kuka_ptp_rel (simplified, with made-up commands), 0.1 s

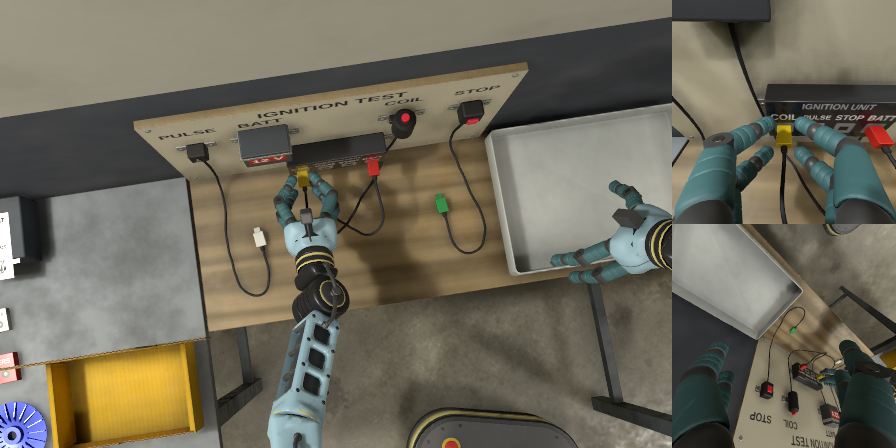R joints 95 3 -91 60 93 -71 -87, 579 84 322, 20 28 -94, -81 58 0, 112, tips 19 -66 131, 19 66 131, -19 66 131, -19 -66 131. L joints 55 58 -92 63 -30 -19 -143, 649 501 118, 87 20 -44, 23 -97 0, 19, tips 19 19 131, 19 -17 131, -19 -19 131, -19 19 131. Torso joints 861. Base. Camera 432 425 1317, 13 2 -99, 7 -100 -1

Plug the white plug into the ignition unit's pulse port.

L: PTP_REL {A1 0.46, A2 1.99, A3 -0.59, A4 3.08, A5 1.13, A6 -1.02, A7 -1.03}
L: GRIP(22.9)
